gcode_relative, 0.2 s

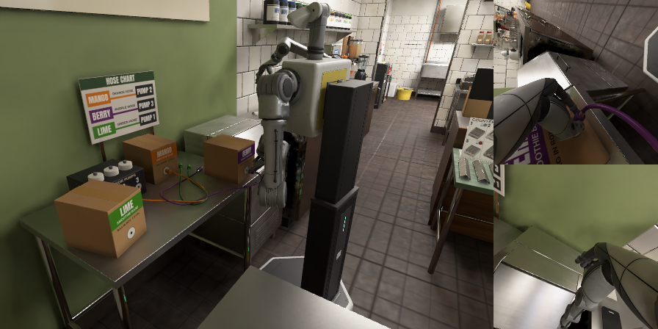R 570 -376 439, 0 0 -100, 100 0 0, 104, tips 9 -10 133, 25 112 135, 7 113 135, -11 113 131. L 335 19 54, 52 33 -79, -21 94 26, 6, tips 16 -35 134, 18 -66 136, 7 -49 68, -11 -47 60. Base. Camera -536 1101 709, 59 -70 -41, -76 -65 2

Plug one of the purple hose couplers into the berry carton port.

T2 G91 G1 X-0.8 Y-0.2 Z-2.9 A0.0 B0.0 C0.0 S0.0
